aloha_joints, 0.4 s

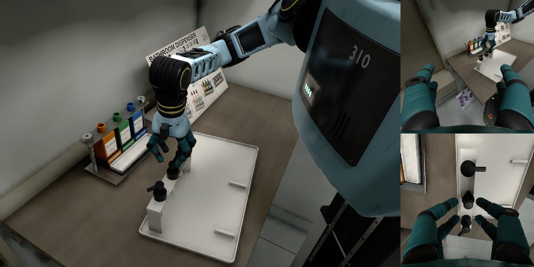R joints 29 50 -49 128 55 -101 -100, 348 -180 1032, 0 0 -100, -94 33 0, 30, tips 19 -23 131, 19 23 131, -19 23 131, -19 -23 131. L joints -28 33 51 130 -63 91 -150, 326 284 1237, 37 -85 -37, -93 -37 -8, 112, tips 19 66 131, 19 -66 131, -19 -66 131, -19 66 131. Torso joints 882. Base. Camera 337 321 1506, -9 -77 -63, -100 7 5
[-0.484, 0.575, 0.886, 2.273, -1.102, 1.582, -2.612, 1.00, 0.019, 0.066, 0.131, 0.019, -0.066, 0.131, -0.019, -0.066, 0.131, -0.019, 0.066, 0.131, 0.501, 0.873, -0.861, 2.237, 0.954, -1.766, -1.747, 0.27, 0.019, -0.023, 0.131, 0.019, 0.023, 0.131, -0.019, 0.023, 0.131, -0.019, -0.023, 0.131, 0.882, 0.000, 0.000, 0.000]

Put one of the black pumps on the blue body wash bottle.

[-0.484, 0.575, 0.886, 2.274, -1.102, 1.582, -2.612, 1.00, 0.019, 0.066, 0.131, 0.019, -0.066, 0.131, -0.019, -0.066, 0.131, -0.019, 0.066, 0.131, 0.479, 0.870, -0.886, 2.210, 0.916, -1.726, -1.760, 0.27, 0.019, -0.024, 0.132, 0.019, 0.023, 0.132, -0.019, 0.023, 0.131, -0.019, -0.023, 0.131, 0.882, 0.000, 0.000, 0.000]
